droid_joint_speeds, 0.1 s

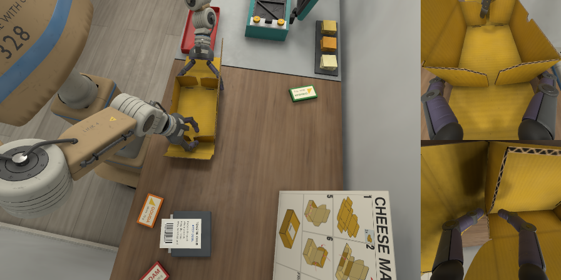R joints 82 10 -116 86 -42 -26 61, 459 -56 49, 39 23 -89, -20 97 16, 26, tips 0 -22 146, 0 21 146. L joints 53 40 -93 70 -22 32 127, 413 148 26, 11 -84 -54, -99 -13 1, 126, tips 0 89 137, 0 -87 138. Torso joints 563. Base. Camera 584 -284 724, -10 32 -94, 97 25 -2

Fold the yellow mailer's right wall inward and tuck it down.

[0.32, 0.45, 0.27, 0.57, -0.17, 0.23, 0.10, 0.79, 0.000, 0.000, 0.000, 0.000, 0.000, 0.000, -0.02, -0.04, -0.01, -0.07, 0.01, 0.03, -0.02, 0.00, 0.000, 0.000, 0.000, 0.000, 0.000, 0.000, 0.000, 0.000, 0.000, 0.00]
